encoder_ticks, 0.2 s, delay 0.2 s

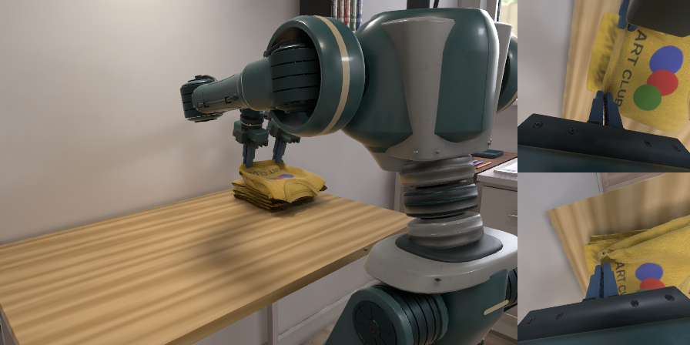R joints 93 17 -108 62 -82 61 121, 625 -84 921, 22 14 -96, -94 -22 -25, 3. L joints 82 11 -86 65 69 -78 -23, 605 33 926, 28 -2 -96, -94 -20 -27, 5. Torso joints 405. Base. Camera -476 596 1186, 85 -47 -23, -49 -87 -2
3108,2237,816,2752,1110,2746,3428,3,2975,2174,1071,2790,2834,1158,1786,5,405,0,0,2048

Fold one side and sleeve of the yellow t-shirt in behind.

3078,2202,820,2675,1104,2718,3394,4,2962,2152,1065,2725,2811,1198,1752,5,405,0,0,2048
